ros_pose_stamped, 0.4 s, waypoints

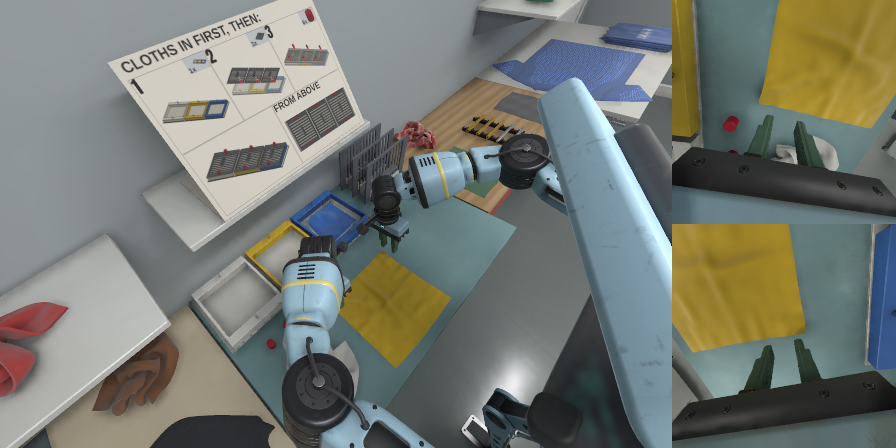R 586 -133 73, -11 -1 -99, 99 0 -11, 29. L 583 107 74, -12 1 -99, -99 -1 12, 30. Base. Camera 279 320 821, 50 -42 -76, -72 -69 -9
right_pose: {position: {x: 0.5856, y: -0.1333, z: 0.0730}, orientation: {x: -0.706, y: -0.706, z: 0.040, w: 0.035}}
right_gripper: {position: 0.0294}
left_pose: {position: {x: 0.5834, y: 0.1070, z: 0.0744}, orientation: {x: 0.711, y: -0.701, z: -0.043, w: 0.039}}
left_gripper: {position: 0.0298}
base: {forward: 0.0000, left: 0.0000, turn_left: 0.000}

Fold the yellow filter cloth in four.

right_pose: {position: {x: 0.5047, y: -0.1266, z: 0.0829}, orientation: {x: -0.708, y: -0.707, z: 0.008, w: 0.003}}
right_gripper: {position: 0.0334}
left_pose: {position: {x: 0.5033, y: 0.1006, z: 0.0836}, orientation: {x: 0.713, y: -0.702, z: -0.011, w: 0.003}}
left_gripper: {position: 0.0338}
base: {forward: 0.0001, left: 0.0000, turn_left: 0.000}
